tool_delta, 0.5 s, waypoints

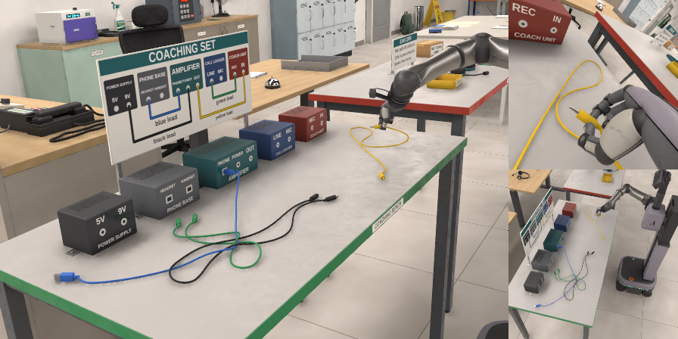R 366 488 1671, -26 97 2, 11 0 99, 0, tips 14 30 89, 16 47 91, 4 33 54, -8 34 52. Base. Camera 546, -2 34 94, 100 6 0

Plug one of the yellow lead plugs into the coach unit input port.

R502564498485500554501t505527479i506474477m500500500r500500501
